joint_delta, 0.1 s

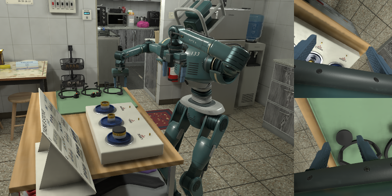R joints 97 112 -105 124 -96 84 -56, 249 -471 74, 0 2 -100, 93 -36 -1, 58. L joints 113 39 -80 118 118 -102 84, 332 118 297, 0 0 -100, 0 100 0, 110. Torso joints 416. Base. Camera 1191 970 632, -60 -72 -35, -78 62 4

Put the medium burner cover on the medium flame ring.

R484502484496479476482500 B500500500
